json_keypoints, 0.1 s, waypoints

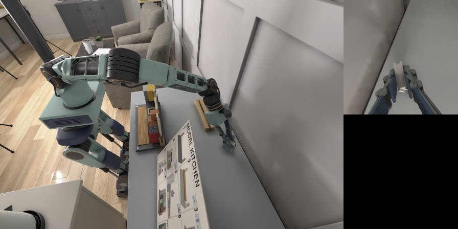R 711 -248 67, 34 -52 -78, -84 -54 0, 16. Base. Camera 429 -610 698, 4 68 -73, 99 -12 -5
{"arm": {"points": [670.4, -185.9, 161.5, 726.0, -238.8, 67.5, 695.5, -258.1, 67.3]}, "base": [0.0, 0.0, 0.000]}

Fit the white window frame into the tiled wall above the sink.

{"arm": {"points": [669.1, -186.2, 165.6, 718.8, -242.6, 71.5, 700.7, -254.1, 71.3]}, "base": [-0.4, 0.1, 0.000]}
